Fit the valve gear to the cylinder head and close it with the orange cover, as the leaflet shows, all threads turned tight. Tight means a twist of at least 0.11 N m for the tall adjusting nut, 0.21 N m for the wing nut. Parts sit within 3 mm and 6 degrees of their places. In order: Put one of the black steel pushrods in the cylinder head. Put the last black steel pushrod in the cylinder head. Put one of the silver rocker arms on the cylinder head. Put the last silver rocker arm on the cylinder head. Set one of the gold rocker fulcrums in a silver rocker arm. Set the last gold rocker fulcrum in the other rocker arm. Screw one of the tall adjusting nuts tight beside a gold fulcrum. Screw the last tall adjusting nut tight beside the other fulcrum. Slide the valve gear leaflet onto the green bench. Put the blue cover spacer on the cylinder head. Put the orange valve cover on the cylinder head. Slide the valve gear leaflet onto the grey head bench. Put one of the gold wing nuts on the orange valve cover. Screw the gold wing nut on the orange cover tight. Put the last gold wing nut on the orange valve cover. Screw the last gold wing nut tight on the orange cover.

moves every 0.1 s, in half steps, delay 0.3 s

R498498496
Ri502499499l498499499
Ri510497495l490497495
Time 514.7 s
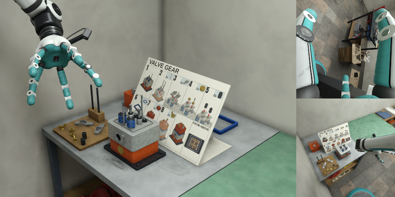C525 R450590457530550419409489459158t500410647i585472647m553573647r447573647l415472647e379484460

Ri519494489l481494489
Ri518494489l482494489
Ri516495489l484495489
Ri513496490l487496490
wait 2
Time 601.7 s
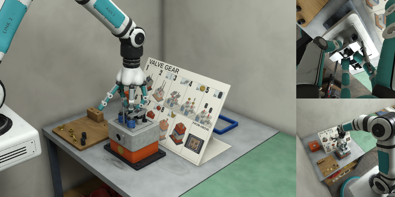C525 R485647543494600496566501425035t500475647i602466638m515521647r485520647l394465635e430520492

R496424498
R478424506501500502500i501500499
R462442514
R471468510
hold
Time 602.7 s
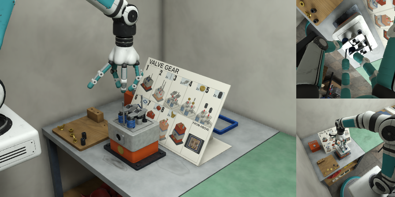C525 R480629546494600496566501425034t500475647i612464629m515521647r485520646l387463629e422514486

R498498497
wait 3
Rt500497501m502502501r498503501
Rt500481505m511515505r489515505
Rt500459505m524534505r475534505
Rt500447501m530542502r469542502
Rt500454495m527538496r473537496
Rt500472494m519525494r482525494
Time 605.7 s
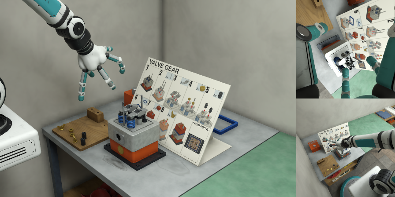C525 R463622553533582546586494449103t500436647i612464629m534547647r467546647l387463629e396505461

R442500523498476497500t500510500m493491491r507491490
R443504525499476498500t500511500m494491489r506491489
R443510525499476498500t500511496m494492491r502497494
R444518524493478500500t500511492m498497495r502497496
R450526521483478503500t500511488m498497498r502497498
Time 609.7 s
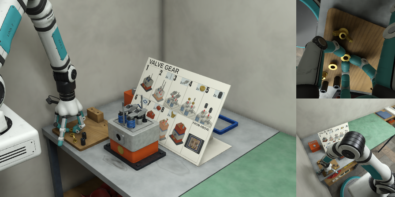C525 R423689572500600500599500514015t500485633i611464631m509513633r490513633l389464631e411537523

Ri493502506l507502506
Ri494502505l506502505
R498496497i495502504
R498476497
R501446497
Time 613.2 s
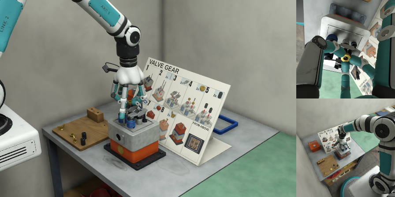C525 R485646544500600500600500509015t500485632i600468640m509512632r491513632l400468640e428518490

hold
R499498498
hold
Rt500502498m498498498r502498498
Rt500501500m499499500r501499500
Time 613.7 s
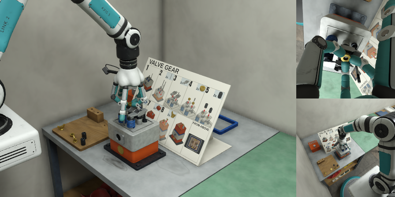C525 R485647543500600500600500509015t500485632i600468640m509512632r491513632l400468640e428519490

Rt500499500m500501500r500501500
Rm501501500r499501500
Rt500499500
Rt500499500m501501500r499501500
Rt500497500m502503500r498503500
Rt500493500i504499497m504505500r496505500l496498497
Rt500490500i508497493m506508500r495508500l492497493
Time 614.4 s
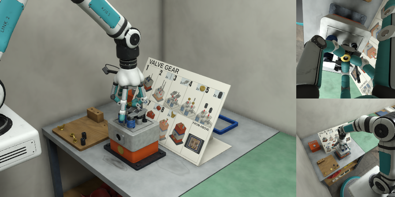C525 R485647544500600500600500509017t500484632i600468640m510514633r490514632l400468640e428519490

Rt500490500m505508500r495508500l492497493
Ri506498495l493498494
Ri505498496m502503500r498503500
hold
Ri509497492
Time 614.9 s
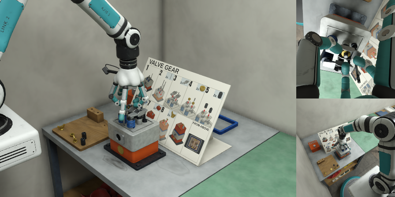C525 R485647544500600500600500509035t500474633i603467638m515520632r485521632l396466637e428519490

Ri507498494l496498496
Ri504499496
Ri502499498
R501490497
R501478497
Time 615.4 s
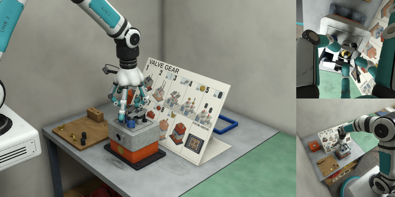C525 R485647544500600500600500509042t500471633i611464631m517523632r483523632l394466635e428519490

R496446498504500495500
R492420498512502488500
R477442500525504476500
R464480503539506465500
R447498509544508464500
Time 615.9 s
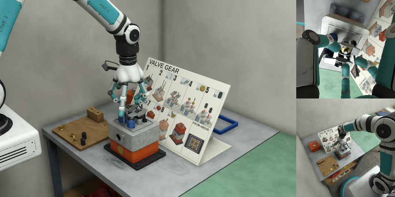C525 R485641544502600501600498509042t500471633i613463629m517523632r483523632l394465636e425516487

R426498517543510474500
R408498525532510490500
R396496530519508508500
R391498533512508516500
R390502534510508517500
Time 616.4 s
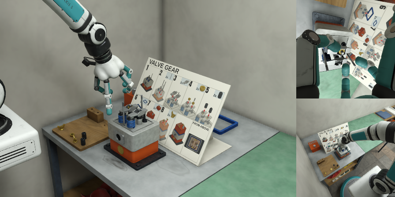C525 R476634546527592529596472499042t500471633i613463629m517523632r483523632l395465636e406507472

R391514533505508520500
R396530532500508523500
R413550529482508525500
R437566524460506526500
R459582520450506525500
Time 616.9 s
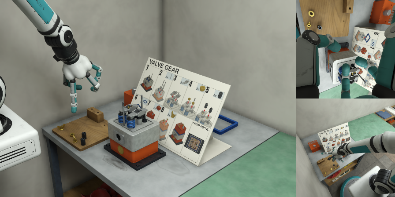C525 R444634557522589541597483485042t500471633i613463629m517523632r483523632l395465636e399506468

R473600514457506521500
R485612507469504514500
R493614500481502507500
R496594498492502502500
R498548497
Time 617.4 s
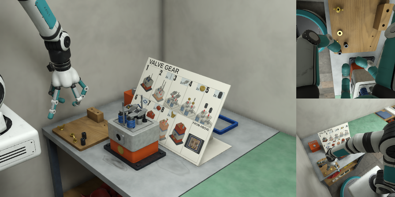C525 R427655562504600509598498481042t500471633i613463629m517523632r483523632l395465636e405514495

R501510497
hold
hold
hold
hold
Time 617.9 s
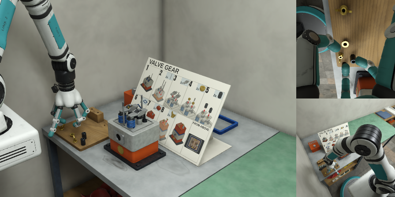C525 R426675563500600500598500479042t500471633i613463629m517523632r483523632l395465636e410525511

hold
R502498499
hold
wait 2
R498458497
R498420497
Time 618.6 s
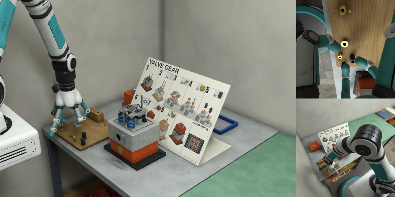C525 R426675563501600500598500479042t500471633i613463629m517523632r483523632l395465636e410525511

R500406496
R501414497
R501448497
hold
hold
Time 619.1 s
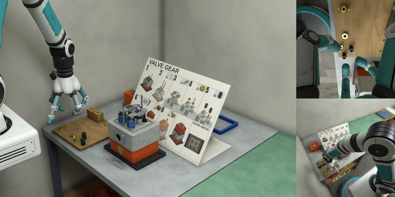C525 R426661563501600501598499479042t500471633i613463629m517523632r483523632l395465636e407518502

R500498500
hold
R500498496500482500500
R500498496500452500500
R501498497500432500500
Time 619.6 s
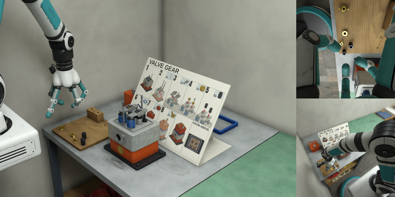C525 R426655563500600500598500479042t500471633i613463629m517523632r483523632l395465636e406516498

R499496498500426500500
R499496498500426500500
R500496496500426500500
R500500496500426500500
R500504496500426500500
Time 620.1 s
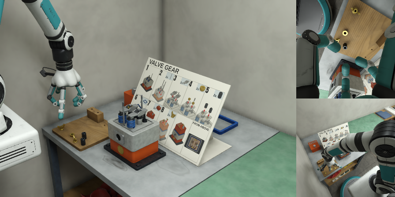C525 R426654563501600500595499532042t500471633i613463629m517523632r483523632l395465636e406515498

R499520498500426500500
R499540498500426500500
R501568497500434500500
R501592497500450500500
R501580497500470500500
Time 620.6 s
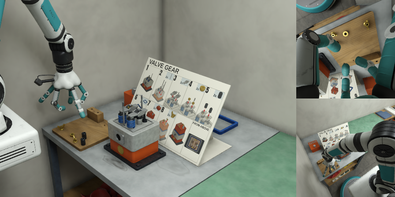C525 R426658562500600500551500586042t500471633i613463629m517523632r483523632l395465636e406516499

R498538497500488500500
hold
R500496496
hold
R502514499t500504500m498497500r502497500l493498493
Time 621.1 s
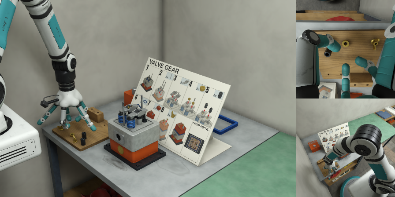C525 R426675562500600499521501598042t500471633i613463629m517523632r483523632l395465636e410525511

R502542499t500505500m497496500r503496500
R501558497t500505500
R499554498t500504500m497496500r503496500
R499540498t500504500m497496500r503496500
R500524496t500504500m497496500r503496500
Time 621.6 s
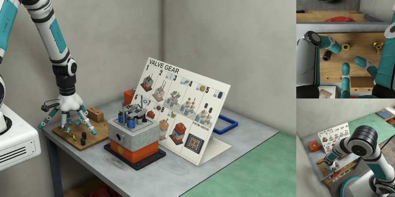C525 R426681562500600499521501598035t500475633i613463629m515521633r485521633l393465634e411528514

R500510496t500504500m497496500r503496500
Rt500504500m497496500r503496500
Rt500504500m497496500r503496500
Rt500504500m497496500r503496500
Rt500505500m497496500r503496500
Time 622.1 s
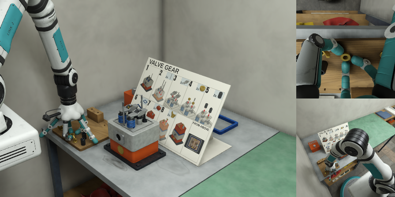C525 R426689562500600500521500598024t500480632i613463629m512516632r488516632l392465633e413534520

Rt500501500m499498500r503496500
Rt500501499m499499499r501499499
Rt500503497i498501502m498497497r502498497l498499498
Ri494502506m497497497r502497497l502501501
Rt500504497i493503506l504502504
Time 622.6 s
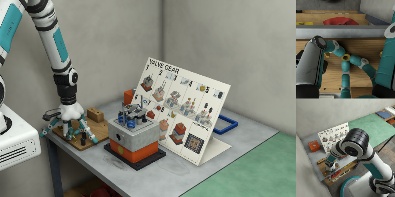C525 R426689563500600500521500598015t500484633i613463629m510513633r491512633l392465633e413534520

Ri493503506l505502504
Ri493502505l505502503
Ri496501503l505502504
R498486497l506502505
R498464497
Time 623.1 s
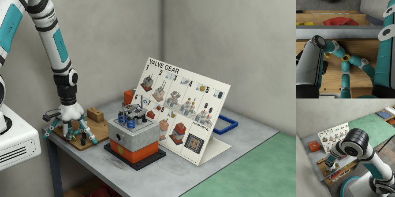C525 R426689562500600500521500598014t500485632i603467638m509512632r492512632l395466636e413534521

R501432497503498501500
R502398496
R504378495506500499500
R506374494514502496500
R513378490521500492500
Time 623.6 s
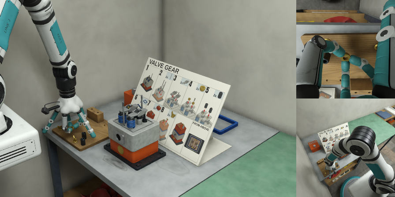C525 R426678562500600501520499598014t500485632i599468641m509512632r491512632l400468640e412529515

R520384486529500490500
R526394482536500486500
R541406475545502478500
R557416470547502474500
R578434463530502477500
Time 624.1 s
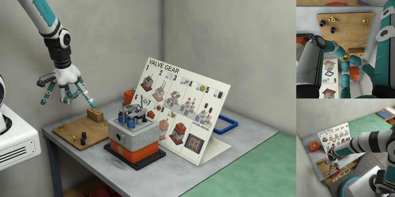C525 R430645561507598521520478596014t500485632i599468640m509512632r491512632l401468640e403510486

R600454456509504480500
R612476454497504483500
R617492453492506484500
R618502452490506487500
R617506450488506491500
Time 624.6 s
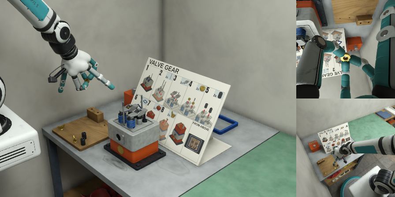C525 R451626552527585545514450586014t500485632i599468640m509512632r491512632l401468640e395505460

R614510453478504502500
R604512459466504518500
R584516468460502534500
R564518478455500546500
R544544488462500542500
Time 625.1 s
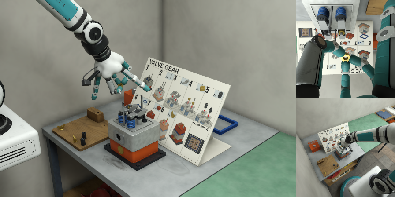C525 R481627540532589532515462592014t500485632i599468640m509512632r491512632l401468640e402506466

R524584493474502527500
R509578495487502513500
R501534497496500505500
R498502497
R498498497
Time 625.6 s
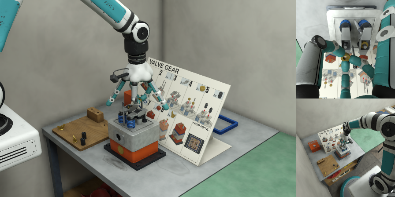C525 R494642535501600501522499598014t500485632i599468640m509512632r491512632l401468640e427516483

hold
hold
R499504498
R497508499
R497510499
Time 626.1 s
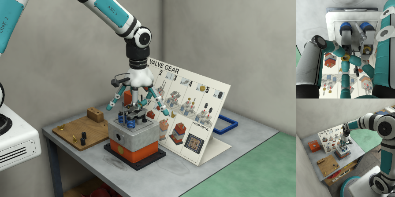C525 R494644534500600500522500598014t500485632i599468640m509512632r491512632l401468640e430518486

R499508498
R501506497
R500504496
hold
R499500498
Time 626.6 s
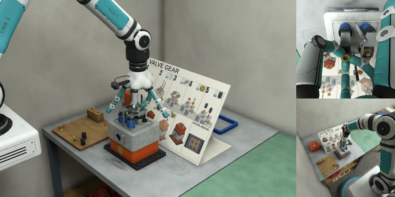C525 R494646535500600500522500598014t500485632i599468640m509512632r491512632l401468640e431519486

hold
Rt500503498m499497498r503497497
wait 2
R500498496
hold
R498498497
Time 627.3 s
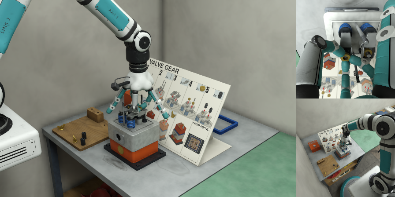C525 R494647535500600500522500598014t500485632i599468640m509512632r492512632l401468640e431519487

hold
hold
hold
Rt500502499m499499499r501499499
Rt500501500m500499500r500499500
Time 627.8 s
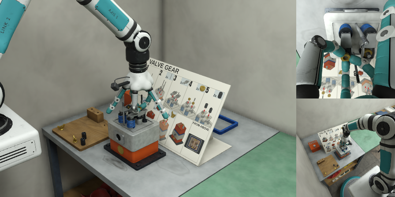C525 R493647535500600500522500598014t500485632i599468640m510512632r492512632l401468640e431519487

Rt500499500m500501500r500501500
Rm501501500r499501500
Rt500499499
Rt500498499m501501499r499501499
Rt500496500m502503500r498503500
hold
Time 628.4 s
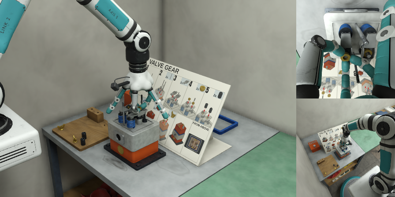C525 R493647535500600500522500598016t500483633i599468640m510513633r491513632l401468640e431519487

Ri506498495r498503501l494498495
Ri505498496l493498495
Ri510497492m500501500l492497494
Rr499501500l491497493
R501494497m500501500
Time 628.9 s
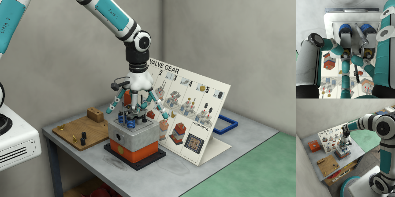C525 R493647535500600500522500598024t500480632i600468640m512516632r489516632l400468640e431519487

R501488497i504499497
R498466497i504499497l497499497
R498438497i504499497
R488424503i504499496
R468430512
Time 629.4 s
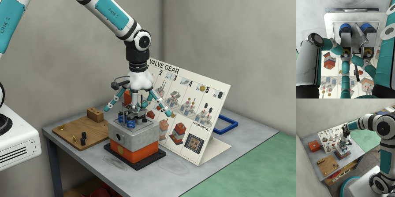C525 R493646535500600500522500598026t500479632i608465634m512517633r488517632l389464631e431519486

R463450513
R480478505
Ri501499499
hold
hold
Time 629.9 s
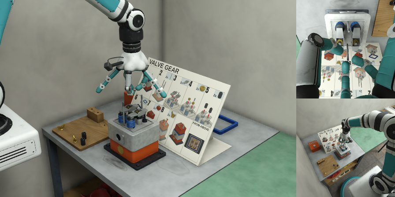C525 R488629537500600500521500598026t500479632i612464630m512517633r488517632l388464629e421513481

hold
Rt500499501r500500501
Rt500491507m505507507r495507507
R501498497t500471516m517524516r483524516
Rt500447516m531542516r469542516
Rt500446508m532544508r468544508
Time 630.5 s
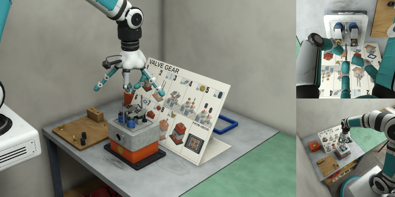C525 R487629537500600500522500598026t500479632i613463629m512517633r488517632l388464629e421513481

Rt500458499m526536499r474536499
Rt500478496
hold
hold
hold
